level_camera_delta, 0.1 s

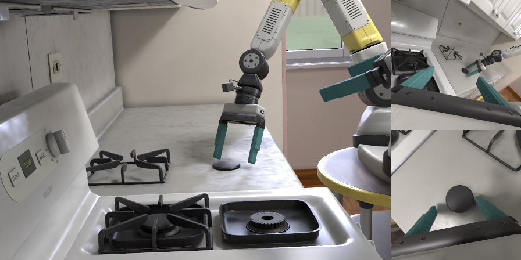R 89 367 1405, -26 90 -35, -79 0 61, 100. L 266 125 988, -66 35 66, 62 -24 75, 110. Camera 1307, -1 20 98, 100 5 0

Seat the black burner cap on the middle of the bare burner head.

R500511501500500500500 L500500500500500500500
